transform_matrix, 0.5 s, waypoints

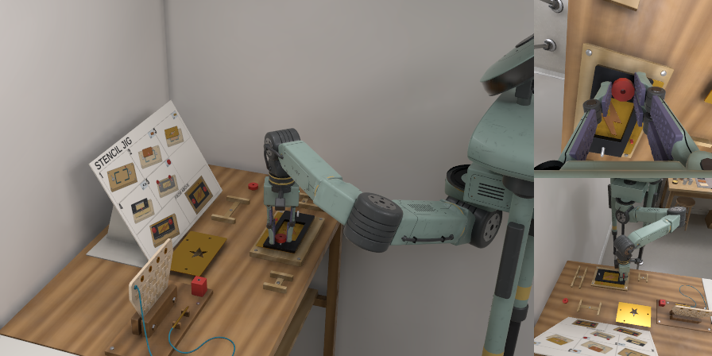R 648 134 61, 0 0 -100, 90 44 0, 28. Base. Camera -104 1495 1048, 44 -76 -47, -86 -51 1
matrix: -0.444 0.896 0.001 0.648 0.896 0.444 0.001 0.134 0.001 0.001 -1.000 0.061; gripper: 0.028
base: 0.000 0.000 0.000

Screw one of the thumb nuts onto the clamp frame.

matrix: -0.389 0.921 0.000 0.648 0.921 0.389 0.001 0.133 0.000 0.000 -1.000 0.057; gripper: 0.021
